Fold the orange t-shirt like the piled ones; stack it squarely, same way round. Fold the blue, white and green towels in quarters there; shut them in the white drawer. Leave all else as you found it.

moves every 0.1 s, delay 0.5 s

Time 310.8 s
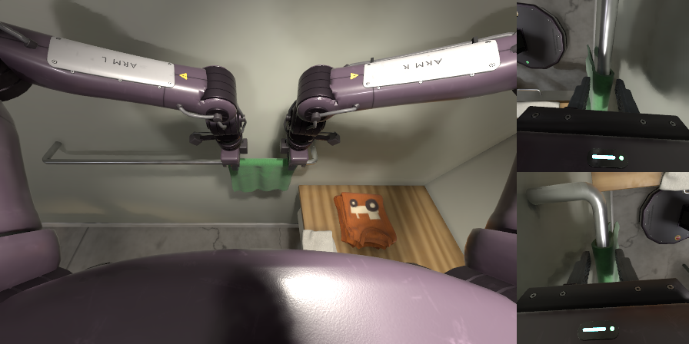C558 R527621334500599515501515401035e589521298 L480621334500599516500484599035e417521301 E500558

R499499499501500500497 L499499499500500500497
R499499499
R500499499500500500497 L500499499500500500497
hold
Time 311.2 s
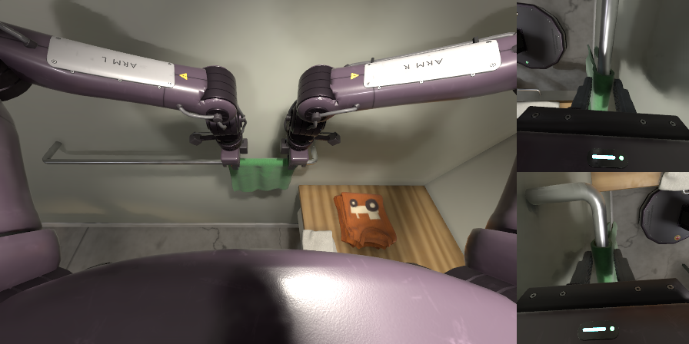C558 R527621334500599515501515401029e589521298 L481621334500599516500484599029e417521301 E500558

R500499499500500500497 L500500499500500500497
hold
R500499499500500500497 L500499499501500500497
hold
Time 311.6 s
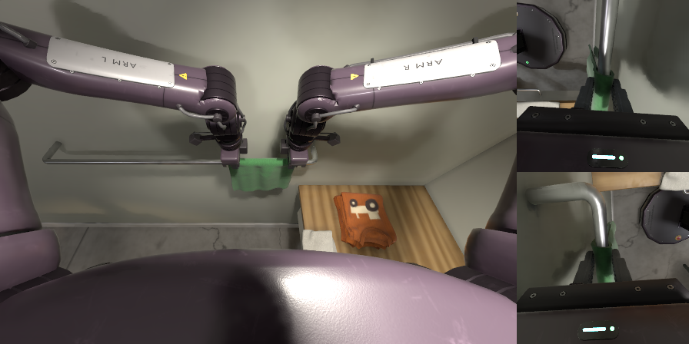C558 R526621334500599516501516401024e589521299 L480621334500599515500485599024e417521301 E500558

L500500499500500499497
hold
L500499499500500500500
hold
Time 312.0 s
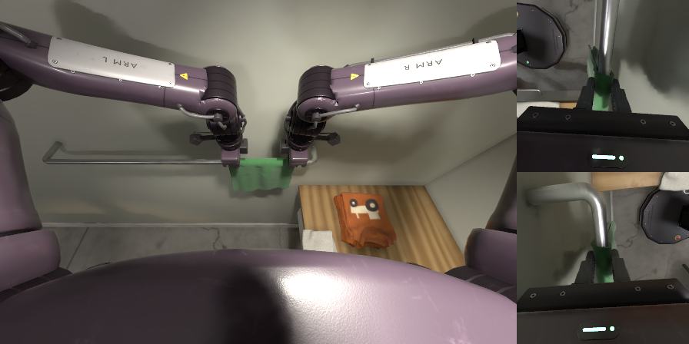C558 R527621334500599516501516401023e589521298 L480621334500599515500485599023e418521301 E500558

hold
hold
R500497499 L500498499
R500496499 L500496499
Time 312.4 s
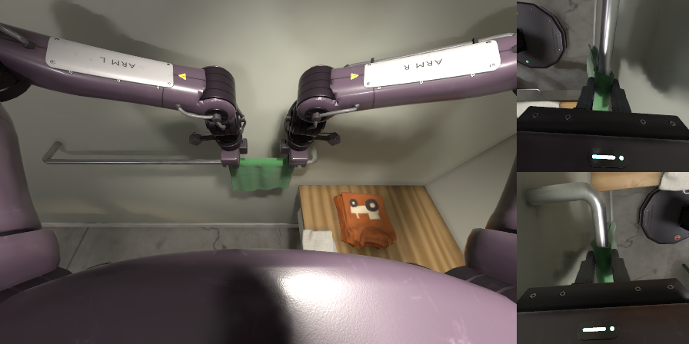C558 R527621334500599515501515401023e589521298 L481621334500599516500484599023e417521301 E500558

R500495499 L500495499
R500495499 L500494498
R499495499 L500494498
R499495499501500500497 L500495498
R500495499e498496499 L500496499
R500496499500501500497 L500496499500500500497
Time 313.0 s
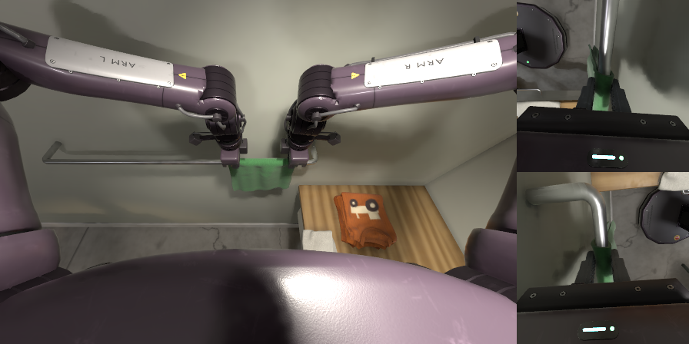C558 R527620334500599515501515401023e589521298 L480620334500599515500485599023e417521301 E500558

R500497499500501500497 L499496499
R500498499500500500497 L499497499500500500497
R500498499500500500497 L499498499500500500497
R500498499500500500497 L500499499500500500497
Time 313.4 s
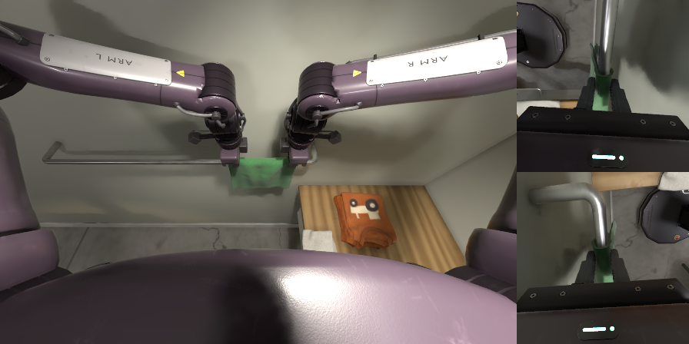C558 R526619334500599516501516401022e589520298 L481619334500599516500484599022e417520300 E500558

R500498499500500500497 L500498499500500500497
R500498499500500500497 L500498499501500500497
R500498498500500500497 L500498499501500500497
R500497498 L500497499500500500497
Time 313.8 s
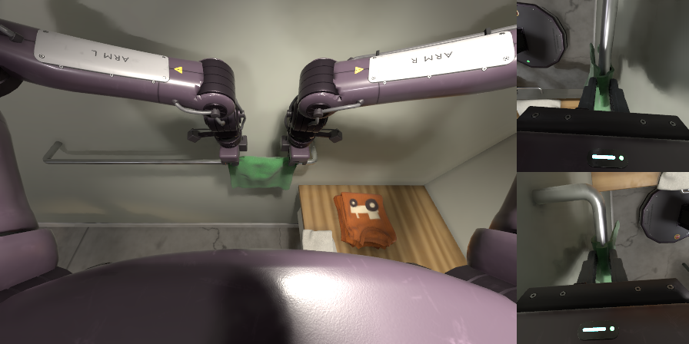C558 R526617334500599516500516401017e589519298 L480617334500599515500485599018e417519300 E500558

R500496498500500500497 L500497498500500500497
R500496498 L500497498500500500497
R500496498500500500497 L499496498e502495498
L499497498500500500497e502497499
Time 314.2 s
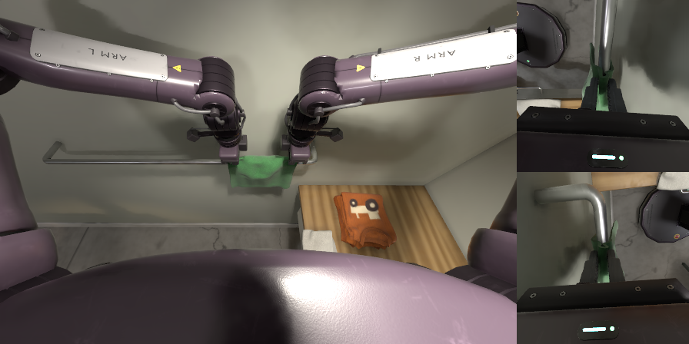C558 R526616334500599515500515401013e589518297 L481616334500599516500484599013e416519300 E500558

hold
L500500498
hold
hold
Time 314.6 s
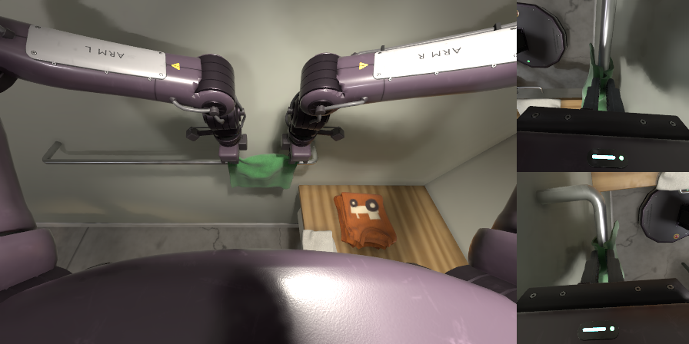C558 R527615333500599515500515401010e590518296 L481615334500599516500484599010e416518299 E500558

hold
hold
hold
hold
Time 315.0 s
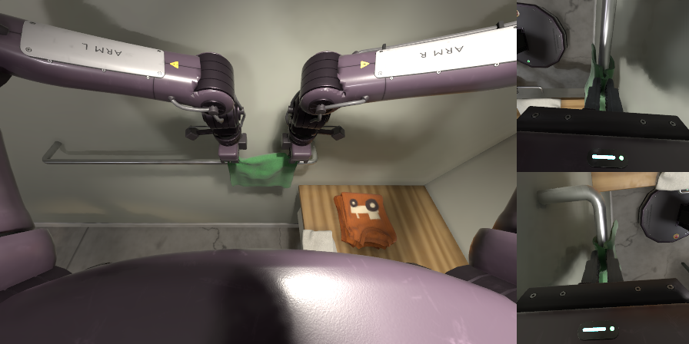C558 R527615333500599515500515401010e590518296 L480615334500599516500484599007e416517299 E500558

hold
hold
hold
hold
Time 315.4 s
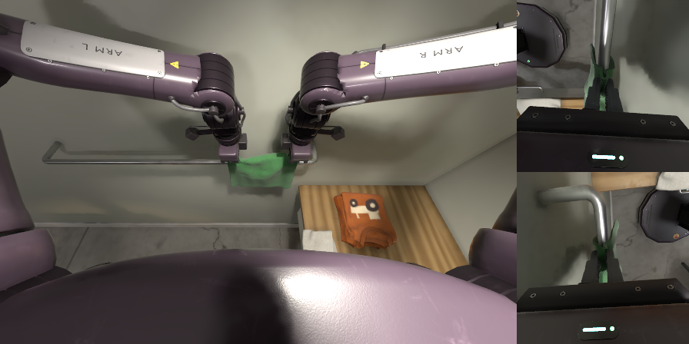C558 R527615333500599515500515401010e590518296 L480615333500599516500484599007e416517299 E500558

hold
hold
hold
hold
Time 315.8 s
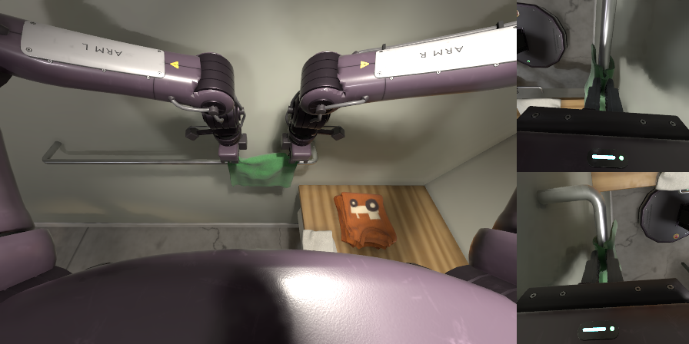C558 R527615333500599515500515401010e590518296 L480615333500599516500484599007e416517299 E500558

hold
R500499499501500500495
R500498499501500500495 L500498499
R500494498500500500495 L500494498
R500489498 L499489498
R500486498501500500500 L499486498501500500500
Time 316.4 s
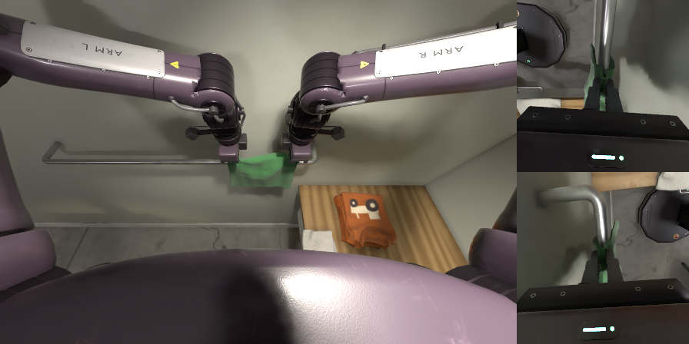C558 R527615333500599515500515401010e590518296 L480615333500599516500484599007e416517299 E500558

R500484497 L500484498
R500482497 L500482497501500500500
R500481497501500500490e500490494 L499480497
R501479497 L499479497501500500500
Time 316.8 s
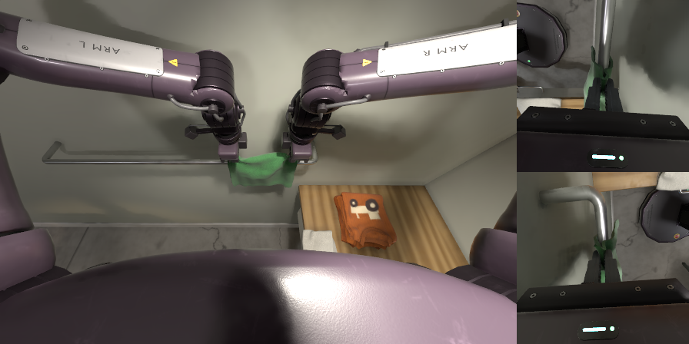C558 R527613333500599516500516401005e590517296 L480613333500599516500484599007e416517298 E500558

R501479496501500500500 L499479496
R500478496501500500500 L499478496501500500500e500488492
R500477496501500500500e498485490 L499477496502500500500e501483488
R501475494501500500500e497480485 L499475494e502481485
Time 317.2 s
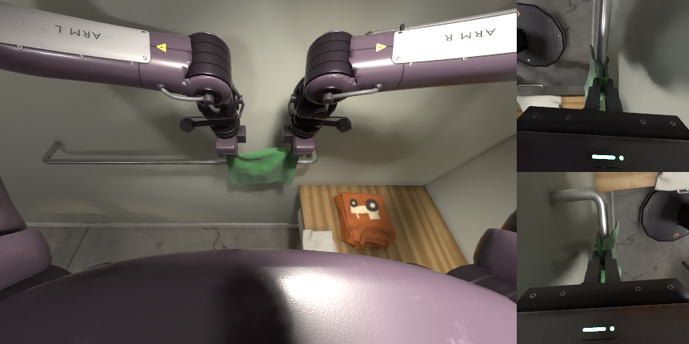C558 R527606333500599517500517401005e591514294 L480606333500599517500483599007e415514296 E500558

R501473492502500500500e499484486 L499473492501500500500e501484486
R500473491502500500500e501488488 L499473490501500500500e499487488
R500475490e500486486 L499475490501500500500e500486486
R500478490501500500500e498485484 L499478490502500500500e501484484
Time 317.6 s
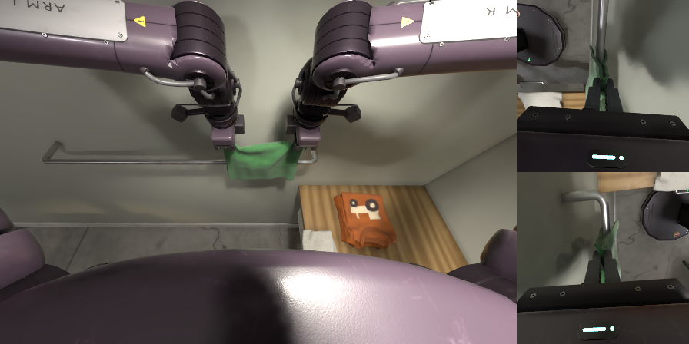C558 R527596332500598518500518402005e592510290 L480596332500598519500481598007e414509293 E500558

R500481489502500499500e500488486 L499482489e500488486
R501486487e502493490 L500486487501500500500
R500491486502500500500 L500490486501500500500
R500493484 L500493484501500500500
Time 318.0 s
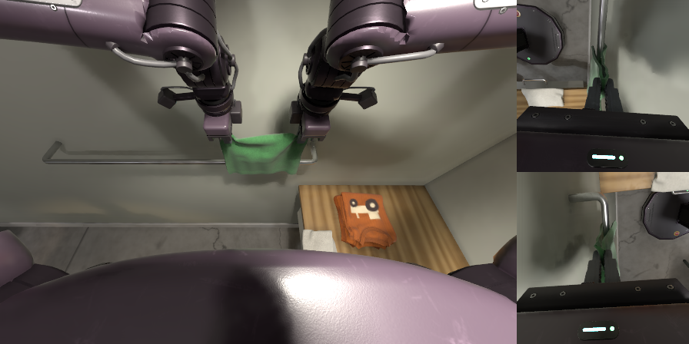C558 R527585329500598521500521402005e593502283 L480585329500598521500479598007e413502286 E500558

R500494483501500500500 L500495482501500500500
R499496482501500500500 L500496481502500500500
R500497481502500500500 L500497481
R500498482 L499498483
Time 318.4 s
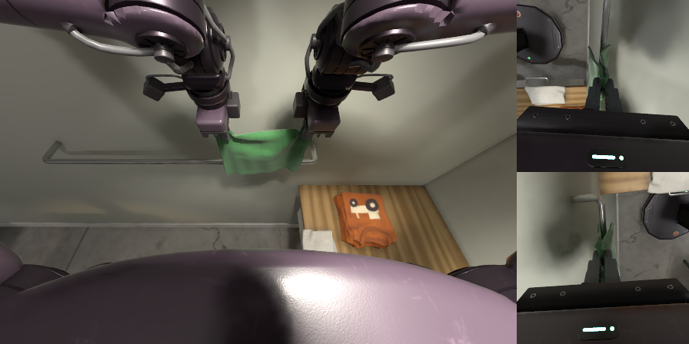C558 R528577324500597523500523403005e593497277 L480577324500597523500477597007e412496280 E500558

R500499485 L500499485
R500499491 L500499491
L500499497
L499500499501500500500
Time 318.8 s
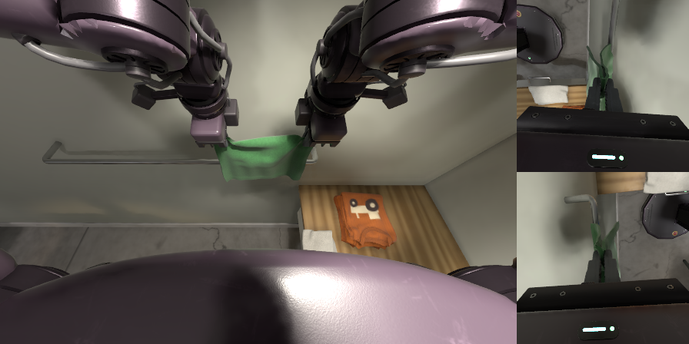C558 R527576317500597525500525403005e596497273 L480576317500597525500475597007e410495276 E500558

R499500500501500500500
hold
L500499498
hold
